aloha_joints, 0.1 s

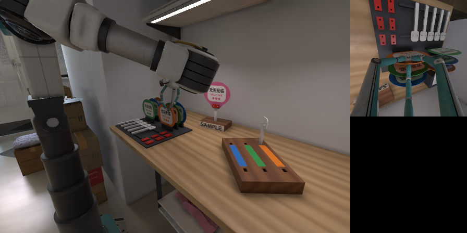R joints 60 39 -68 114 76 -77 9, 533 -9 972, 3 42 -91, 50 78 38, 19, tips 0 -16 199, 14 8 199, -14 8 199. Torso joints 453. Base. Camera -16 -716 1209, 61 73 -31, 75 -66 -4
[1.048, 0.681, -1.192, 1.991, 1.332, -1.339, 0.152, 0.11, 0.000, -0.016, 0.199, 0.014, 0.008, 0.199, -0.014, 0.008, 0.199, 0.453, 0.000, 0.000, 0.000]

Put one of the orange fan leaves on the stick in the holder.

[1.048, 0.682, -1.193, 1.991, 1.332, -1.339, 0.152, 0.06, 0.000, -0.012, 0.199, 0.010, 0.006, 0.199, -0.010, 0.005, 0.199, 0.453, 0.000, 0.000, 0.000]
